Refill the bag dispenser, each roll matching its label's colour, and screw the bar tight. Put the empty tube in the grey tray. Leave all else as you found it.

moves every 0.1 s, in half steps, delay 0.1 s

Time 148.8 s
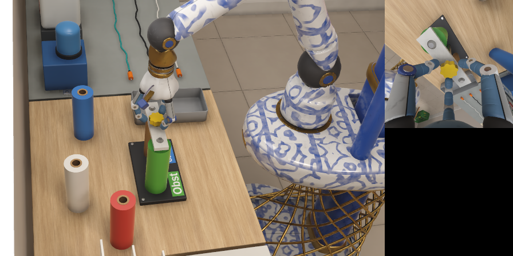C544 R503751517500600500449500586044t500470646i526515646m474515647e572653541

R501500502499610498500
R500500500499612498500
R500500500500612500500
R500500500500612500500
R502500499500608500500
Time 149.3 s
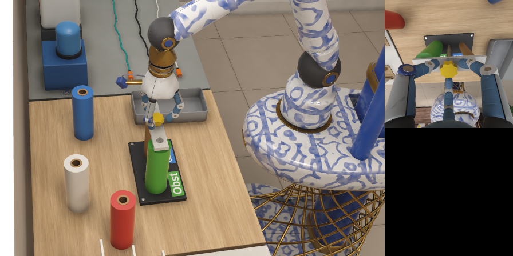C544 R503751517500600500555500584044t500470646i526515646m474515647e573653537

R500500500500586500500
R500500500500562500500
R500500500499550498500
R502502499501546497500e503504477
R500500500502542499500e512508452
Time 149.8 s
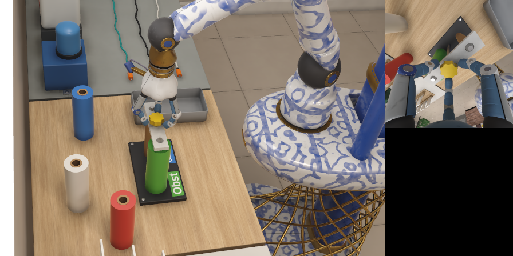C544 R503751517500600500593500537044t500470646i526515646m474515647e574653534

R499498498500524500500
R500498500500508500500e508502482
hold
hold
hold
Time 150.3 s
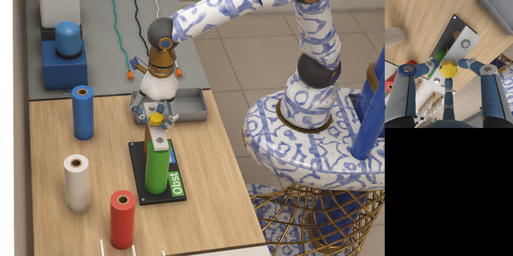C544 R503751517500600500596500526044t500470646i526515646m474515647e576654529

R500500500500498500500t500503500i498499500m504498499
R500500500500496500500t500508500i493496500m508496499
R501500502500492500500t500511500i490495500m510494500
R501500502500480500500t500501500i499499500m501499500
R501500502500446500500t500502498i497498498m504498498
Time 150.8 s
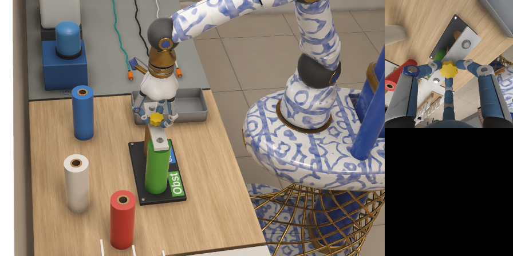C544 R503751517500600500595500531032t500476647i521512647m479511647e576654529

R501500502501410502500t500506496i493495496m509496495
R500500500501392502500t500509496i491494495m511495494
R500498500500390500500m511495495
R500498500500390500500
R500498500500390500500
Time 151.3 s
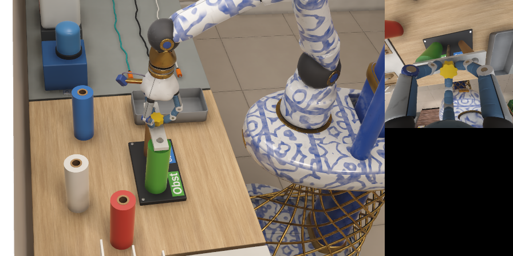C544 R503752517500600500539499592031t500476645i520512645m480511645e575654532

R500498500500390500500
R500498500500386500500
R501498502500386500500
R501498502500390500500
R501498502500390500500
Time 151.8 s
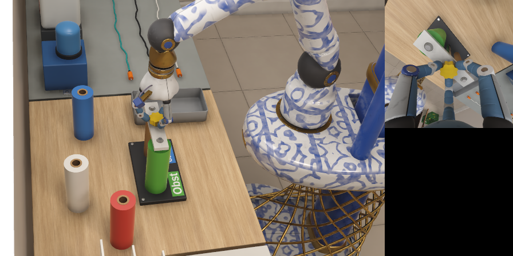C544 R503752517500600500435500576030t500476645i520512645m480511645e573653537

R500498500500388500500
R500498500500388500500
R501498502500388500500
R501498502500390500500
R501498502500390500500
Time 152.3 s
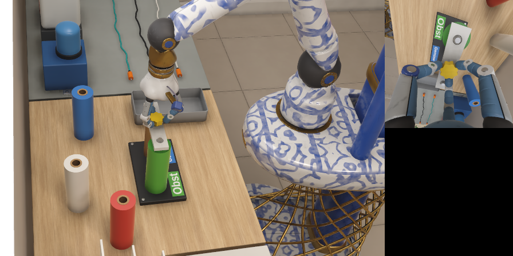C544 R503752517500600500400500494030t500477645i521512645m481511645e572653540

R500498500501388502500
R500498500501388502500
R501496502501388502500
R501498502500388500500
R501498502500388500500
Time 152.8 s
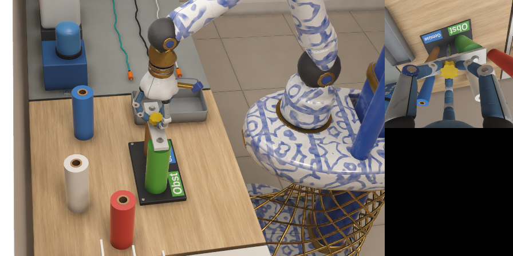C544 R503752517500600500462500407030t500477645i520512645m480512646e571653544

R501498502500390500500t500506498i492493497m510493495
R501496502501388502500
R501496502501388502500
R501498502501390502500
R501498502500388500500
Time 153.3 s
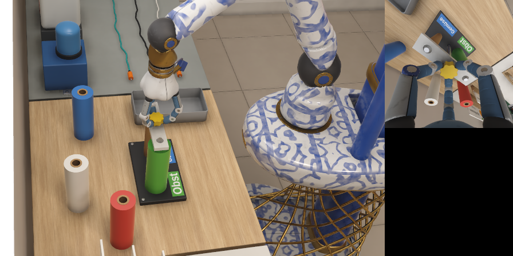C544 R503752517500600500559500419030t500477645i520512645m479511646e569653548

R501498502500390500500
R501498502501388502500
R501498502501388502500i494494497m512495495
R501498502500392500500
R499498503500412500500
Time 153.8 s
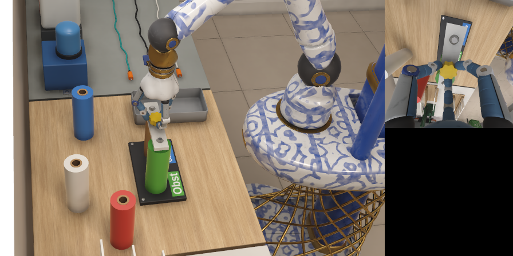C544 R503752517500600501600500497030t500476646i519511645m479511646e568654551

R499498503500434500500
R501500502500444500500e488508528
R501500502500448500500e471520563
R499496503498468501500e474520559
R499496503498488501500
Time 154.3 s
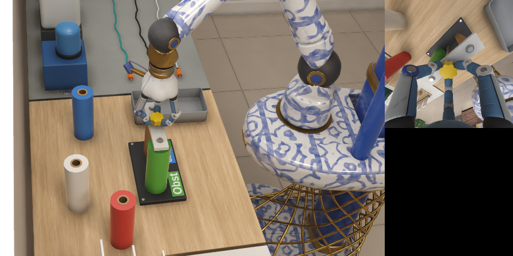C544 R503752517500600500584500553030t500476646i519511645m480511646e563657562

hold
hold
R498498501499502498500t500506498i495496498m509495496
R498496501499504498500t500502499i498498499m504498498e495504507
R499496503500510500500t500499500i501500500m499500500e494504510
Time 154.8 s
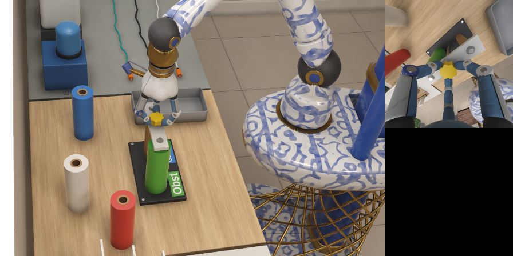C544 R503751517500600500584500554031t500476646i520511645m479511646e563658563

R499496503500522500500t500499500i501501500m499501500e499502505
R500498500500556500500t500498500i502501500m499501500
R502498499500590500500t500498500i502502500m499501499
R502500499499608498500t500497500i503502500m498501499
R500500500499610498500t500498500
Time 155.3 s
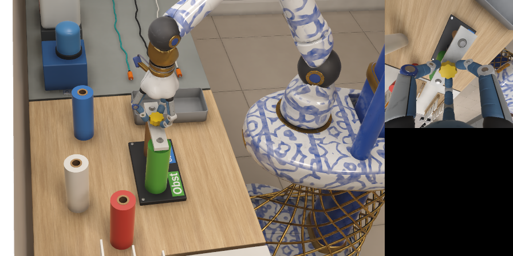C544 R503751517500600500600500498037t500472646i522513646m476513646e564656560

R498500501500612500500i502501500m498501500
R500498500500612500500t500499500i502501501m498501501
R500500500500612500500t500499500i502501501
R500500500499610498500i502501501m499501501
R500500500499612498500t500499500i502501500
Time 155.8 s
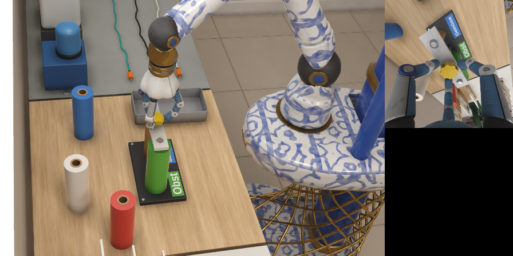C544 R503751517500600500551500414042t500471646i525514646m474514647e567654554

R500500500500612500500
R500500500500612500500i501501500
R502498499499612498500
R500500500499612498500
R500500500500614500500
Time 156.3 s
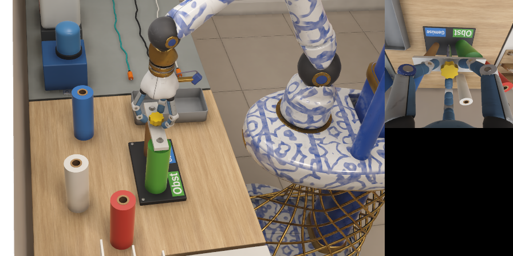C544 R503751517500600500453500412044t500470646i526515646m474515647e569653549

R500500500500612500500
R500500500499610498500
R500500500499612498500
R500500500500612500500
R500498500500612500500
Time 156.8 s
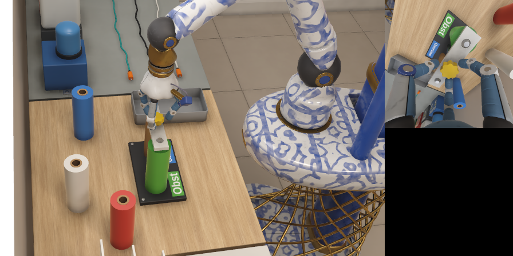C544 R503751517500600500400500494044t500470646i526515646m474515647e571653545

R500498500500612500500
R500500500500612500500
R502500499500610500500
R500500500500612500500
R500500500500612500500
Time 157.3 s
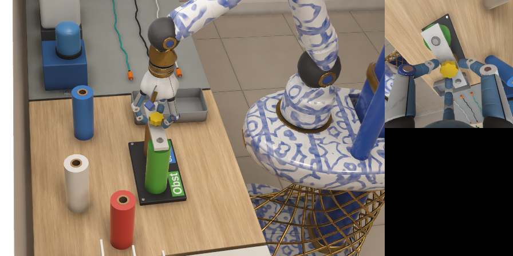C544 R503751517500600500435500576044t500470646i526515646m474515647e572653542

R500500500500612500500
R500500500498612501500
R500500500498610501500
R500500500499612498500
R500500500499614498500
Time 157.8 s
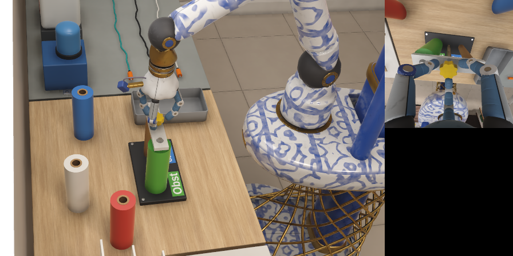C544 R503751517500600500530500595044t500470646i526515646m474515647e573653539

R500500500500608500500
R500498500500584500500
R500498500500558500500
R500500500500546500500
R503502501502544499500e507504475
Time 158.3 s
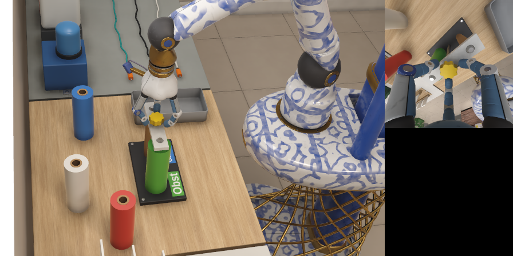C544 R503751517500600500590500543044t500470646i526515646m474515647e574653535

R503502501501540497500e514510444
R499500498500526500500e512508449
R499498498
hold
hold
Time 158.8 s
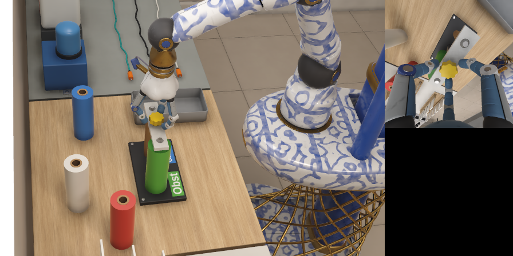C544 R503751517500600500597500524044t500470646i526515646m474515647e576654527

R500498500t500501500i499499500m502499500
R499498498500498500500t500507500i494496500m507496500
R497498499500492500500t500511500i490494500m510494500
R497498499500480500500t500508500i493496500m504498499
R500498500500444500500t500502499i496498498m505498498
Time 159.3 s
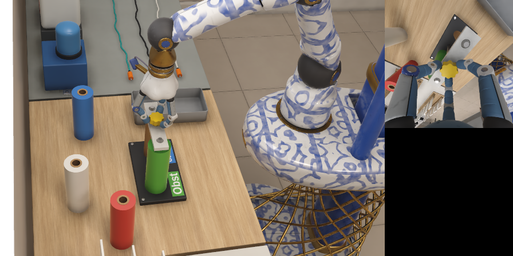C544 R503751517500600500595500531032t500477647i521513647m479512647e576654528

R500498500500410500500t500504497i493495495m509495495
R500498500500392500500t500508496i489492494m513493494
R500498500500388500500i490492495
R500496500498388501500t500507497m512494495
R500496500498388501500m512495495
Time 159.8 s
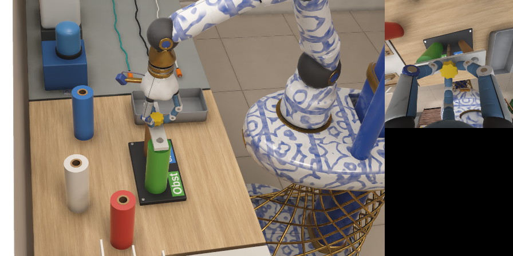C544 R503751517500600500532500595030t500477646i520513646m480511646e575653532

R500496500501388502500
R500496500501388502500i491492495
R500496500500388500500
R500496500500388500500
R499496498500388500500
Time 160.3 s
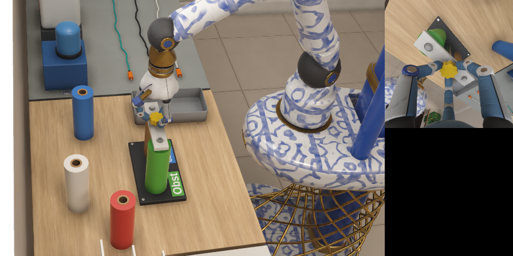C544 R503751517500600500444500583030t500476646i520512646m480511646e574653535

R500496500500388500500
R500498500500388500500
R500496500500388500500
R500496500500388500500i492492496
R500498500500388500500
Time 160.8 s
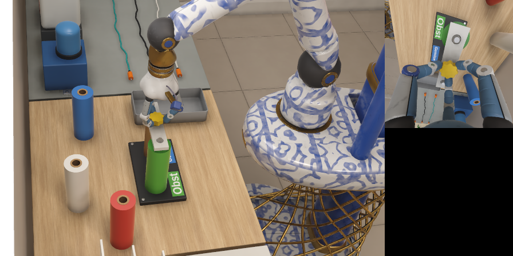C544 R503751517500600500400500496030t500476646i520512646m480511646e573653539

R500496500500388500500
R500496500500388500500
R500498500500388500500
R502498499500388500500
R503496501500388500500
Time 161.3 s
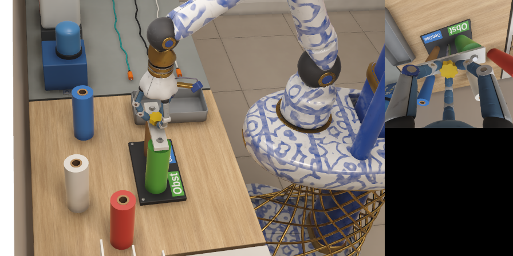C544 R503751516500600500461500408030t500476646i521511646m481511646e571653543

R501496502501388502500
R501498502501390502500
R501498502500388500500
R501496502500388500500
R501496502501388502500t500508497i491492495m510495495
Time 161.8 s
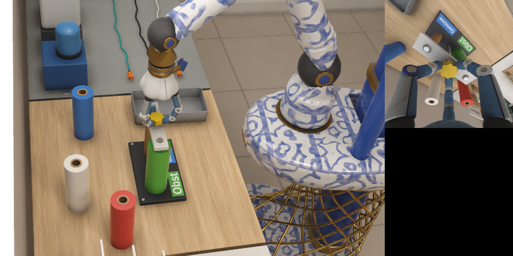C544 R503751516500600500549500413030t500476646i521511646m481511646e570653546

R501498502501388502500
R499498503500388500500
R499496503500388500500e496502509
R499498503501392502500
R498500501501412502500m509493496
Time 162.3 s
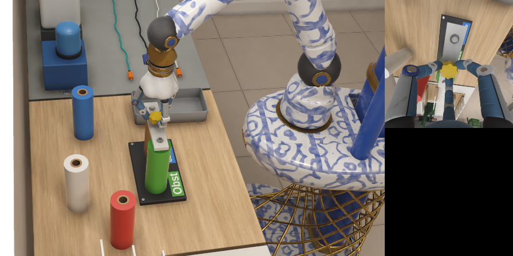C544 R503751516500600500600500507030t500476646i521511646m481511645e569654550

R498500501500432500500
R501502502500442500500e479512544
R499500503500448500500e464526578
R498492504498468501500e471522565
R497488502e491508528
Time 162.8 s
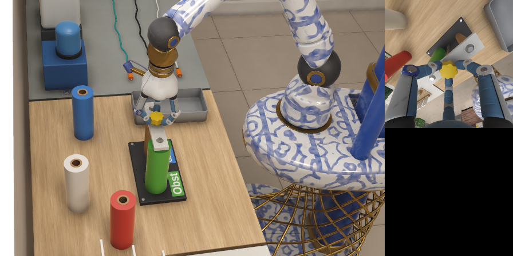C544 R503750517500600500584500554030t500476646i520511646m481511646e563657562

R498492501e499500505
hold
R498498501
hold
R498496501
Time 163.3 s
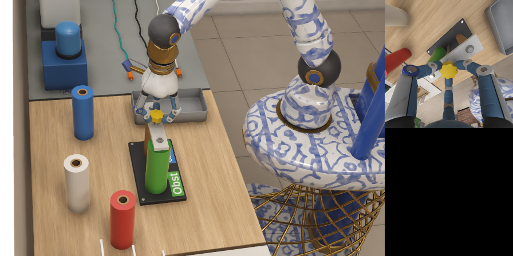C544 R503749517500600500584500555030t500476646i520511646m481511646e563657563

R498484501
R503470498500504500500e509496504
R529470486500520500500e521490504
R560480472502540499500e539478492
R589496458502558499500
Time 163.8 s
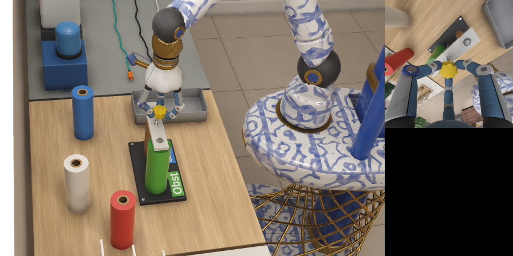C544 R507744515500600500589500546030t500476646i521510645m481510646e566656564

R606516448499568498500
R608542447499578498500
R599562452499584498500i490494496m508494496
R581586461499586498500
R562602471499586498500
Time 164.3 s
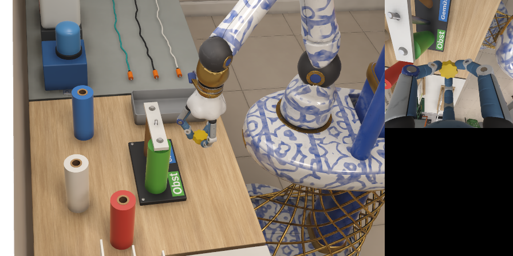C544 R535757502499600501596501472030t500476646i521511646m481510646e580649552

R542618481499582498500
R525624488497576499500
R510624494497568499500
R503618498500562500500
R500596500500550500500
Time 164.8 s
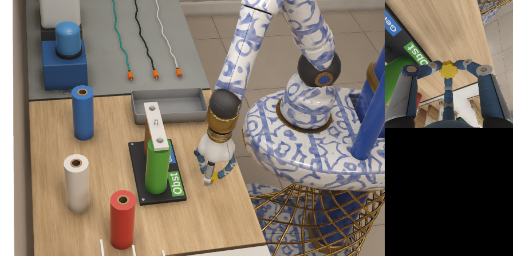C544 R541789499501600500559500419030t500476646i521511646m481510646e562659540

R500570500499536503500
R498542501499518503500
R500526500
R498510501500502500500
hold
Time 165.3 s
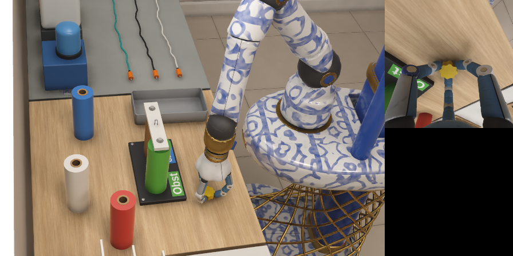C544 R541799499500600500545500411029t500476646i520510645m481510645e557664532

R500504500500500500500
hold
Rt500507498i494496498m506496498
Rt500502499i498499499m502499499
R498504501t500499500i501500500m499500500
Rt500499500i501501500m499501500
Rt500498500i502501500m498501500
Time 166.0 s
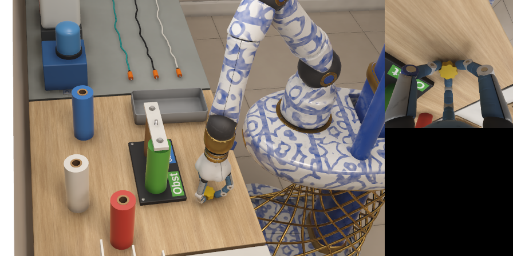C544 R541800499500600500545500410032t500475646i521511645m480511646e557664532

Rt500498500i502501500m498501500
R500496500t500494500i505503500m494504500
R500480500t500488501i510506501m489507501
R500460500500504500500t500485501i513509501m485509501
R501428502500522500500i511507501
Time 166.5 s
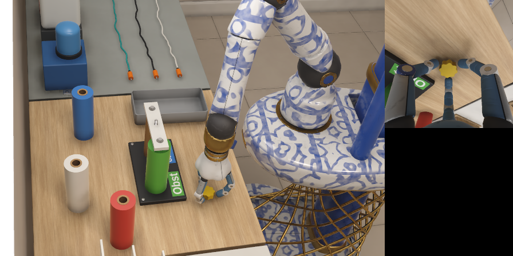C544 R541796499500600500544500410054t500464647i530517646m470517646e559662534

R501400502500540500500m493505500
R498380501499556498500
R493374504499564498500i502501500
R482376508501572497500
R467380514501578497500
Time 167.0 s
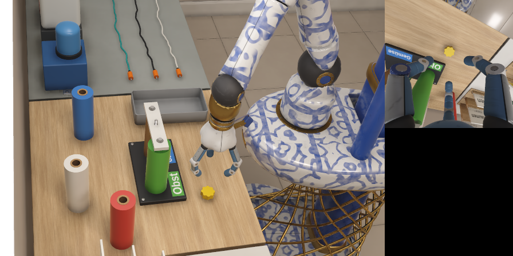C544 R539766500499600500494500400069t500458647i537521647m463521646e581649544

R447392524499582498500
R426404531499586498500
R406428540501586497500
R393450547502584499500
R390470549500574500500
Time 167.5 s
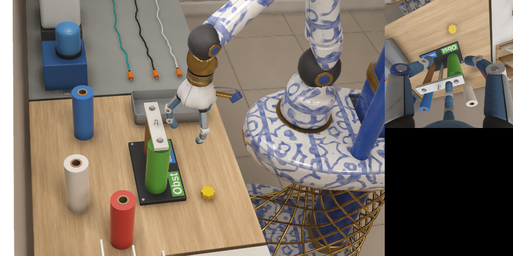C544 R522745507501600500433500426069t500458647i537521646m463521646e585648547

R393488547500566500500
R419518535501558502500
R448542523501550502500
R476550511501536502500
R493550504501524502500
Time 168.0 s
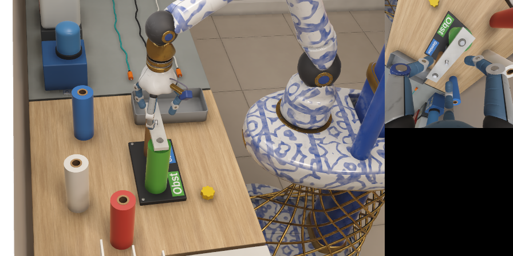C544 R501748516501600500404501472069t500458647i537521646m463521646e570653547

R500540500501512502500
R500528500
R500514500498500501500
hold
hold
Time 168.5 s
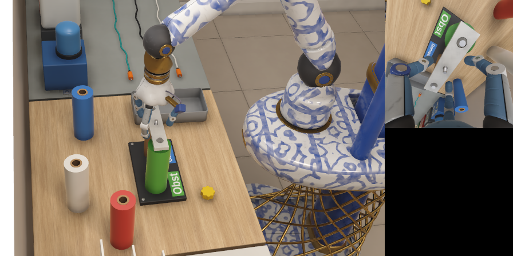C544 R501756516500600500402500480069t500458647i537521646m463521646e566655546

R500500500
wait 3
R500502500t500506500i495497500m505497500
R501504502t500512500i490495500m509494500
R501504502t500512500i490494500m510494500
Rt500503499i496498499m503498499
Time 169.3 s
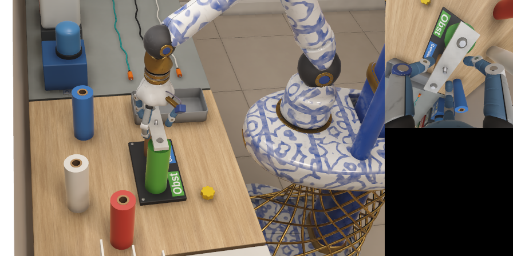C544 R501756516500600500402500479061t500462647i534519647m466519647e566655546

Rt500503499i495497499m505497499
Rt500505499i495497499m505496499
Rt500506499
R500498500m504497499
R500490500i497497499
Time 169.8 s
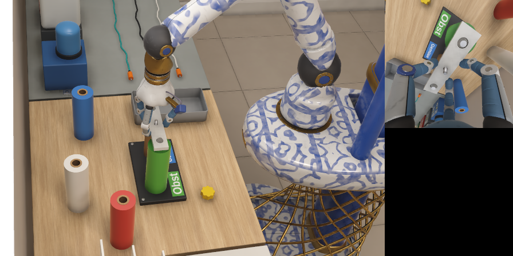C544 R501756516500600500402500479047t500468647i526517646m473516646e566655546

R500482500
R500472500i498496499
R500466500
R500464500
R504464502
